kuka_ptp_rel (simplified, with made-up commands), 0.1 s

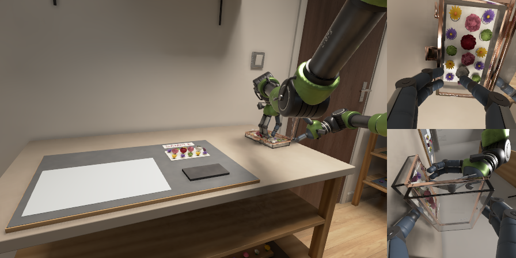R joints 19 21 61 57 -84 -91, 648 -175 79, 41 91 11, 2 -13 99, 104, tips 0 -61 146, 12 60 147, -12 60 147. L joints -21 35 63 35 -78 118, 642 -63 49, 0 0 -100, 14 -99 0, 27, tips 0 23 145, 12 -22 147, -12 -21 146. Torso joints 626. Base. Camera -140 607 337, 90 -35 -28, -35 -94 4

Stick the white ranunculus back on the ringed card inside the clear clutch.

R: GRIP(88.9)
L: PTP_REL {A1 0.01, A2 -0.03, A3 -0.14, A4 0.03, A5 0.14, A6 -0.10}
L: GRIP(27.0)
